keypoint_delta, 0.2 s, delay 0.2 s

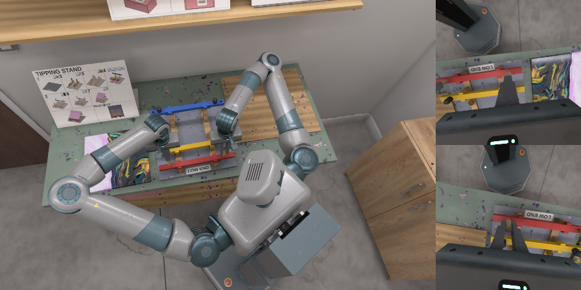R 45 1101 544, 0 100 0, -98 0 -21, 16. L -200 1063 492, 0 100 0, -98 0 -21, 0. Base. Camera 1228, 1 89 46, 100 -1 0

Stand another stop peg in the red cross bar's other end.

R499501500513499502490499497 L500500500496500499505500501
